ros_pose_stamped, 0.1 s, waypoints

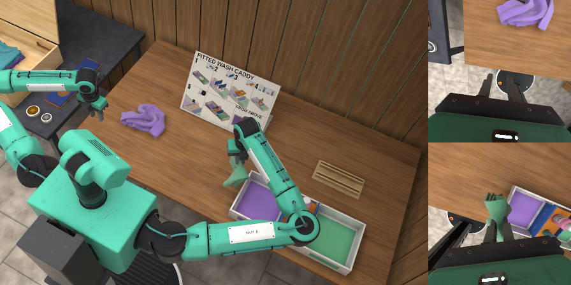R 515 -288 243, 0 -1 -100, 52 -86 0, 13. L 421 310 236, -1 -1 -100, 0 -100 1, 32. Base. Camera -264 -488 1562, 51 21 -84, 46 -89 6
right_pose: {position: {x: 0.5146, y: -0.2884, z: 0.2430}, orientation: {x: 0.964, y: 0.268, z: -0.001, w: 0.003}}
right_gripper: {position: 0.0133}
left_pose: {position: {x: 0.4211, y: 0.3100, z: 0.2358}, orientation: {x: 1.000, y: -0.002, z: -0.007, w: 0.004}}
left_gripper: {position: 0.0320}
base: {forward: 0.0000, left: 0.0000, turn_left: 0.000}

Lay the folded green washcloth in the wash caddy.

right_pose: {position: {x: 0.4941, y: -0.3443, z: 0.2559}, orientation: {x: 0.957, y: 0.292, z: -0.001, w: 0.003}}
right_gripper: {position: 0.0082}
left_pose: {position: {x: 0.4207, y: 0.3101, z: 0.2359}, orientation: {x: 1.000, y: -0.005, z: -0.007, w: 0.005}}
base: {forward: -0.0006, left: -0.0002, turn_left: 0.000}
